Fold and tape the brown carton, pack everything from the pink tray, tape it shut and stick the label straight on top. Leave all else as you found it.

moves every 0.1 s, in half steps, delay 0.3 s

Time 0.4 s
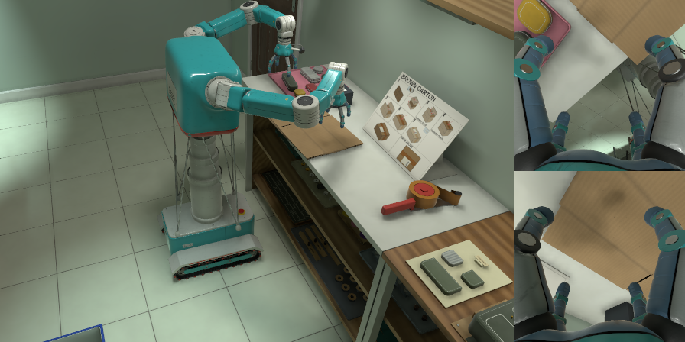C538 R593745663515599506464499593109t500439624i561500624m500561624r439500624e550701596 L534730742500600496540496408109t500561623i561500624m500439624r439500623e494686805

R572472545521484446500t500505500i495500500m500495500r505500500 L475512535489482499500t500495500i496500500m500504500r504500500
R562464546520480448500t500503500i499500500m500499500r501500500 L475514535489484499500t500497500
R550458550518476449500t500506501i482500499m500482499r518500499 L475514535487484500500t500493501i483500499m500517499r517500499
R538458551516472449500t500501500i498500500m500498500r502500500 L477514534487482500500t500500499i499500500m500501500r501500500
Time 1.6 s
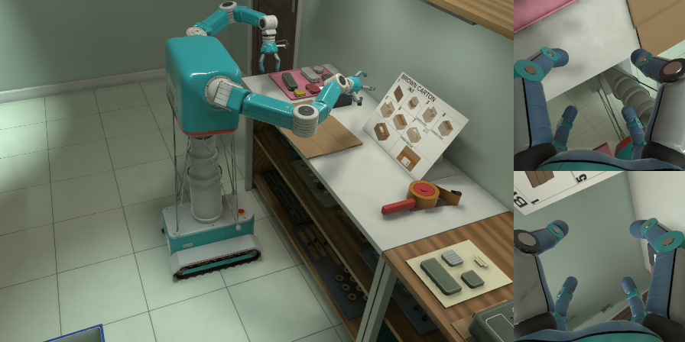C538 R619724697564531570424525559085t500450623i549500623m500549623r451500623e550711595 L519740765509595470571473435086t500550623i549500623m500451623r451500623e464696832

R434498537497450470500 L475514535487482500500
R430506530496450472500 L475514535487484500500
R425514521492450475500 L475514535489484499500
R420524512489448476500 L475514535489482499500
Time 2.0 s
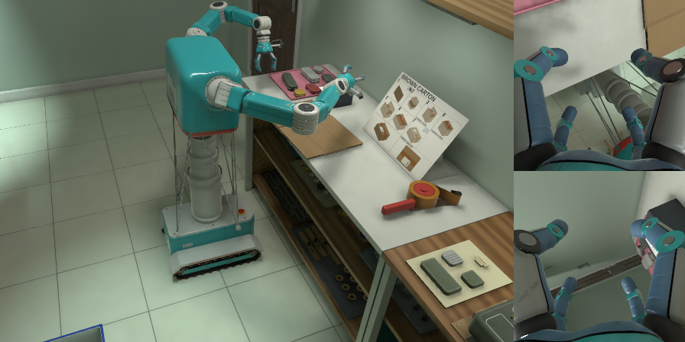C538 R606722707541518589416546530085t500450623i549500623m500549623r451500623e550704595 L515744772514592463579468448086t500550623i550500623m500450623r450500623e450698837

R415536503485446479500 L475514535487482500500
R415544494482446482500 L475514535487484500500
R418550483480448483500 L477514534489484497500
R420554476478448484500 L477514534489482497500
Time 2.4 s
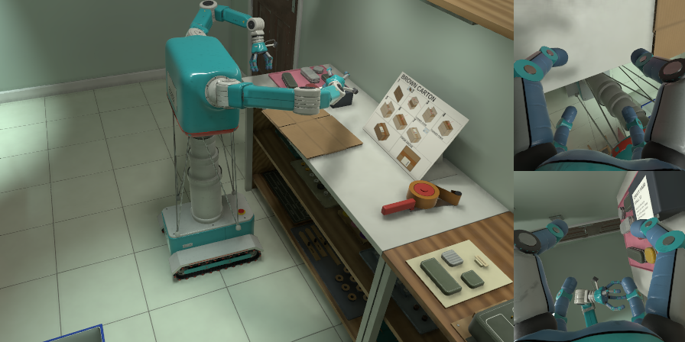C538 R586729710503522598423563489086t500450623i549500623m500549623r451500623e550689599 L509748781520588456585463464086t500550623i550500623m500450623r450500623e437697839

R421558465477448486500e501472525 L474512533489482499500
R428560455473450487500e502474527 L475512535487482500500
R441552455476456490500e502482520 L480512529489486499500
R456538465481468493500 L484508522494490500500
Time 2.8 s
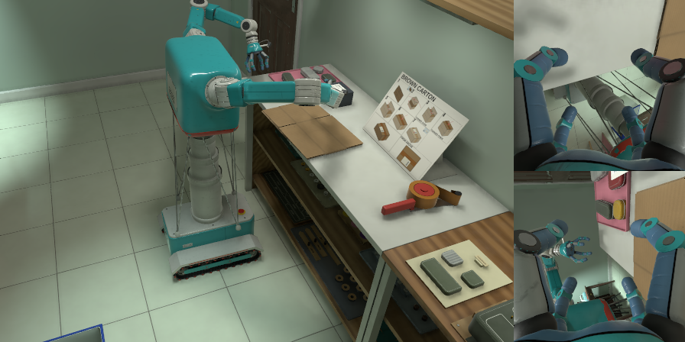C538 R570740704474536589440566455086t500450623i549500623m500549623r451500623e551683604 L505751787526584453589460477086t500550623i550500623m500450623r450500623e424694838

R475522480489482497500 L491504511496494501500
R489506493496492499500 L495500506
hold
hold
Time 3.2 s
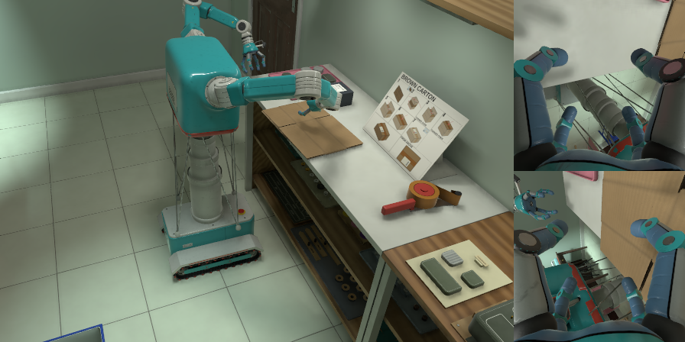C538 R560750697456550575457561434086t500450623i549500623m500549623r451500623e551681607 L502753792530581450590459487086t500550623i550500623m500450623r450500623e418691837

hold
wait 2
R498496501 L499496496
hold
R498496501 L498496499
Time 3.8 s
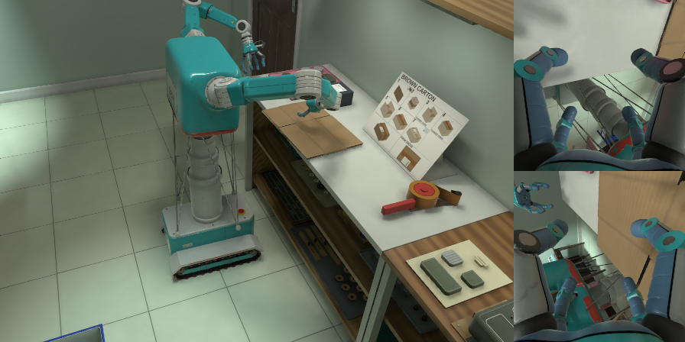C538 R559750696455550574458561433086t500450623i549500623m500549623r451500623e551681607 L502753792530581450590459487086t500550623i550500623m500450623r450500623e418691837

hold
hold
B499500499
B495500493
B489500483
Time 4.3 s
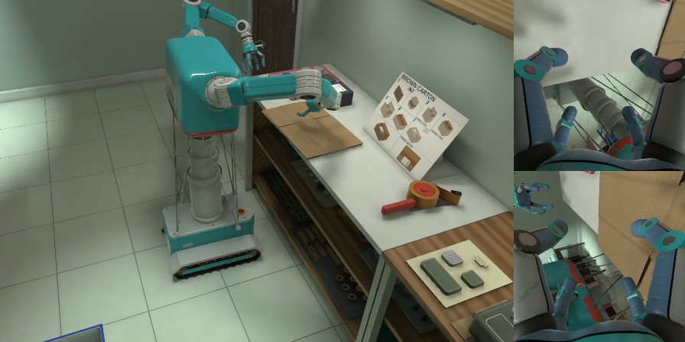C538 R559750697455550574458561433086t500450623i549500623m500549623r451500623e551680607 L502753792530581450590459487086t500550623i550500623m500450623r450500623e418691837

B481500470
L497496497 B473500459
R497496497 B466499447
L499496498 B461499436
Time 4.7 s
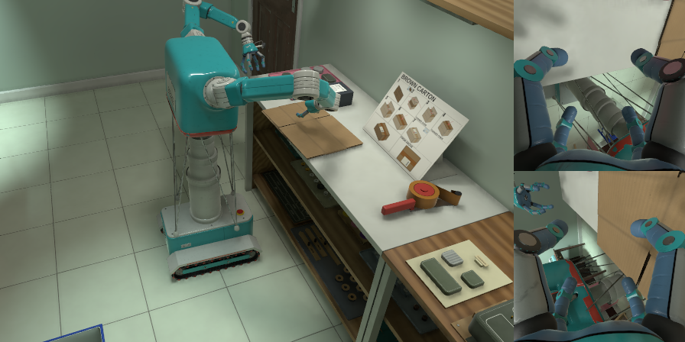C538 R556750693457550575456561434086t500450623i549500623m500549623r451500623e543680602 L501753790528581449590459485086t500550623i550500623m500450623r450500623e419691837

B456498424
R499498498 L502498499 B451498413
B449498403
R497496497 B448497398
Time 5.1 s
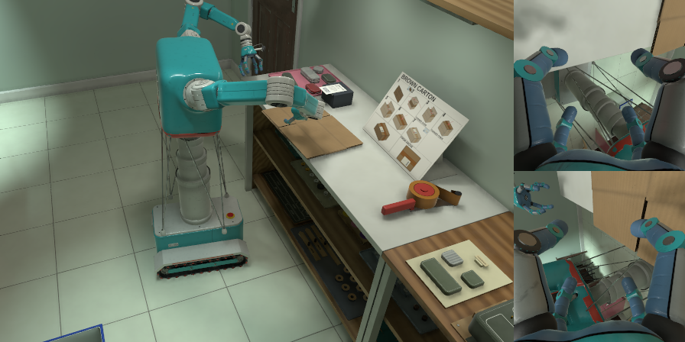C538 R540750675467550580448561441086t500450623i549500623m500549623r451500623e513680586 L498753778522581446587459473086t500550623i550500623m500450623r450500623e422691836

R499498498500502500500 L501498498 B448497394
B450495395
B452494400
B456493404
